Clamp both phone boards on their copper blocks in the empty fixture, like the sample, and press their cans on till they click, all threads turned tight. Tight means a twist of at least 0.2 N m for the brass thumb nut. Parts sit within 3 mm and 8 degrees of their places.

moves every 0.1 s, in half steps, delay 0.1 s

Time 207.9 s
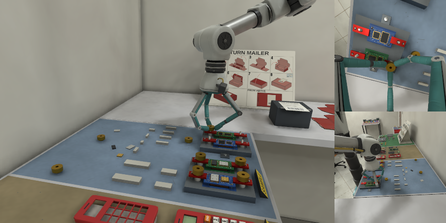C517 R533573418500600500414500551020t500484666i515508666m487508666e604463456

R501496496500638500500
R501498496500638500500t500505497
R502498498500638500500
R500498498500636500500
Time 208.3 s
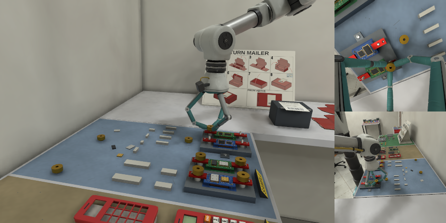C517 R533573417500600500485500599019t500484667i515508667m486507667e604463456

R500498498500636498500
R500498498500638498500
R500498498500638498500
R500498498502638500500
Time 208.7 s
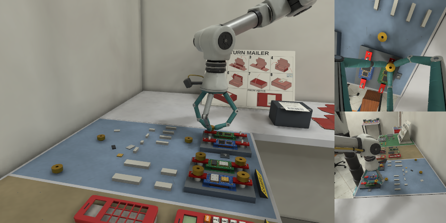C517 R533573417500600499551501586019t500484667i515508667m486507667e604464456

R500498498502638500500
R500498498500638500500
R502498500500638500500
R502498500500638500500
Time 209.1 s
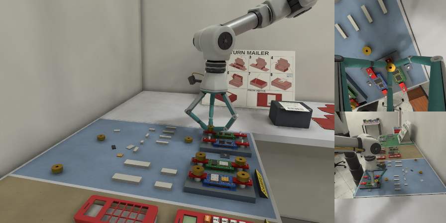C517 R533573417500600500599500515019t500484666i515508667m486507667e605465456

R502498500500636500500
R502498500500636500500
R502498500500638500500
R502498500500638498500
